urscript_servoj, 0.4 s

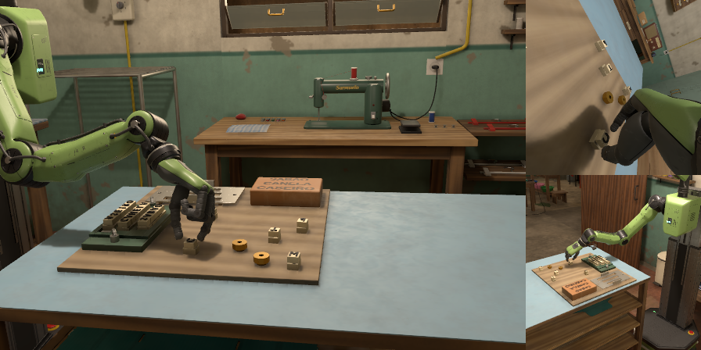R joints 27 27 83 -73 -7, 602 -445 49, -6 -46 -88, 99 -13 0, 15, tips 15 26 125, 15 68 126, 6 44 74, -10 40 66. Torso joints 684. Base. Camera 821 -1308 407, -9 96 -27, 100 8 -3
servoj([0.4791, 0.4729, 1.4415, -1.2797, -0.1144])
rq_move(215)
set_thumb([0.015, 0.026, 0.125])
set_index([0.015, 0.068, 0.126])
set_middle([0.006, 0.044, 0.074])
set_ring([-0.010, 0.040, 0.066])
set_torso([0.684])
set_base([0.000, 0.000, 0.0000])

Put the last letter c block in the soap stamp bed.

servoj([0.4812, 0.4656, 1.4014, -1.2577, -0.0739])
rq_move(213)
set_base([0.000, 0.000, 0.0001])
